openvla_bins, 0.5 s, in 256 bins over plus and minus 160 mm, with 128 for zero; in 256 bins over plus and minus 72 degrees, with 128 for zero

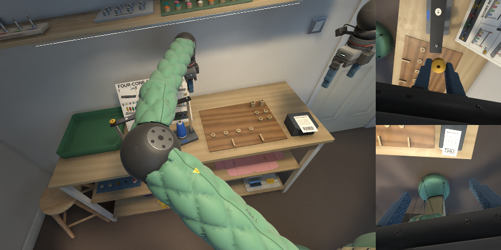R 542 -167 647, 10 66 75, 91 -36 19, 110. L 12 -176 853, 11 65 75, -22 -72 66, 25. Base. Camera 855, -11 -66 -75

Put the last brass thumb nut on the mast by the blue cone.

127 128 128 128 128 128 255 103 150 130 127 119 119 0 128 128 128
